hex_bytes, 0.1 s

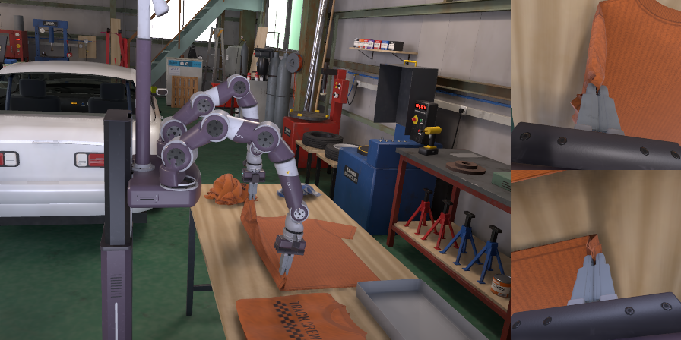R 153 768 1486, -14 99 -3, -96 -14 -23, 4. L 33 676 1979, 0 100 0, 97 0 24, 4. Base. Camera 1654, 2 27 96, 100 -7 0

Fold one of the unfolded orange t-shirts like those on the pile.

7F87BA7FD800800800FCC7F38AC80B800800800FB0800800800
